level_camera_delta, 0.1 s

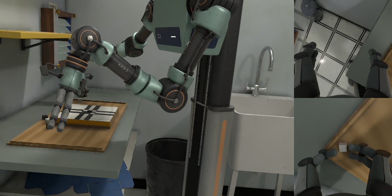R -376 374 1557, 0 100 0, 68 0 -73, 25, tips 0 -22 130, 12 20 130, -12 20 130. L -234 235 692, -28 92 -27, -36 16 92, 126, tips 0 75 145, 12 -74 147, -12 -74 147. Base. Camera 410, 1 22 97, 100 -6 0

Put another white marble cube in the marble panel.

R500510500500500500501t500500500i500500500m500500500 L500500500 B500500500
